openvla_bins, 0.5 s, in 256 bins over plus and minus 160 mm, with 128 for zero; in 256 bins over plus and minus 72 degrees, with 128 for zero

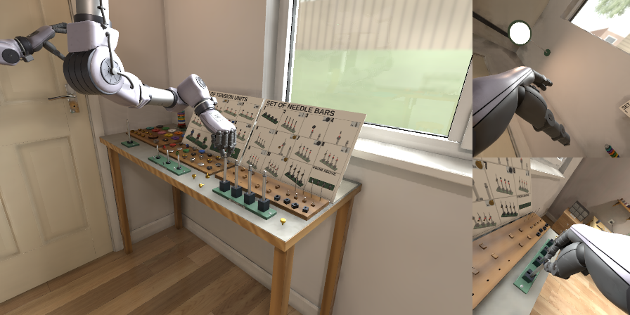R -35 -15 859, 3 94 34, 81 18 -56, 0, tips 14 39 124, 21 56 125, 5 44 69, -11 40 61, -27 38 55. L -625 -421 1028, 50 8 86, -33 94 11, 96, tips 15 12 123, 26 -105 124, 5 -106 125, -16 -106 122, -40 -102 103. Base. Camera 434, 1 -94 -35

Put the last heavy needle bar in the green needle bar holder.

124 128 126 128 114 123 0 128 128 128 128 128 128 128 128 125 128 129 125 128 129 126 128 128 128 128 128 128 255 128 128 128 128 128 128 128 128 128 128 128 128 128 128 128 128 128 128
